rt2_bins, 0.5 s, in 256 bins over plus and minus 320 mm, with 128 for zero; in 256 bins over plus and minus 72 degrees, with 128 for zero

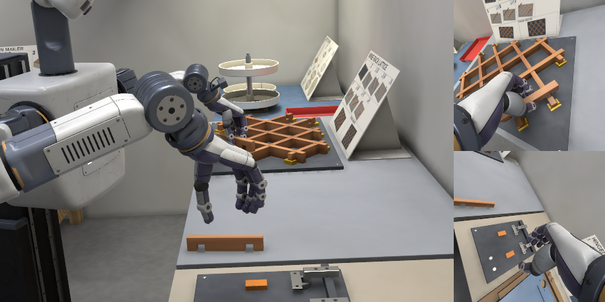R 501 -261 224, 0 0 -100, 57 82 0, 50, tips 15 14 125, 21 79 126, 4 79 125, -12 80 122, -27 82 109. L 243 578 78, 14 -21 -97, -56 -82 10, 10, tips 17 -35 125, 23 -61 125, 4 -60 123, -13 -68 122, -28 -71 110. Base. Camera 806 -1104 598, -32 90 -30, 95 31 -6

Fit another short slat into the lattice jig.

0 128 128 128 128 128 128 121 128 128 128 128 128 128 128 128 128 128 128 128 128 128 128 128 128 124 127 129 129 255 128 128 128 128 128 128 128 128 128 128 128 128 128 128 128 128 128 128
